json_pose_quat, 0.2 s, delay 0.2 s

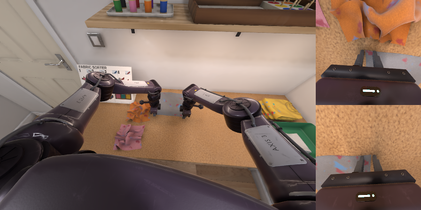R 580 -69 14, 0 0 -100, -99 -17 0, 25. L 543 157 14, 0 0 -100, 98 18 1, 26. Base. Camera 126 20 729, 57 15 -81, 26 -97 0
{"right": {"position": [0.580, -0.069, 0.014], "rotation": [0.001, -0.766, 0.643, -0.001], "gripper": 0.025}, "left": {"position": [0.543, 0.157, 0.014], "rotation": [0.001, 0.641, 0.768, 0.003], "gripper": 0.026}, "base": [0.000, 0.000, 0.000]}

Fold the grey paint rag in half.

{"right": {"position": [0.580, -0.070, 0.010], "rotation": [0.000, -0.768, 0.640, -0.001], "gripper": 0.022}, "left": {"position": [0.544, 0.157, 0.011], "rotation": [0.000, 0.641, 0.768, 0.003], "gripper": 0.022}}
